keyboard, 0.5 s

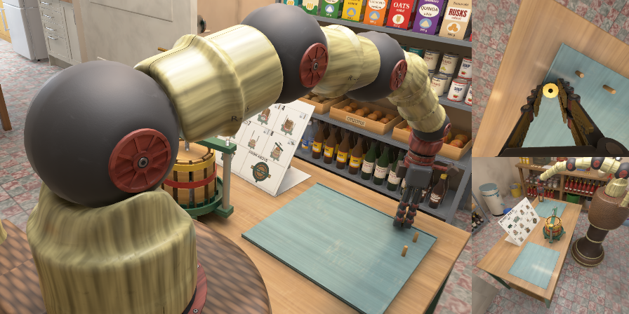R 488 638 852, 1 100 0, -24 1 -97, 31. Base. Camera 678, 2 48 88, 100 -4 0

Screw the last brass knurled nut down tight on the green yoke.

> a79 r59 s3 q9 x9
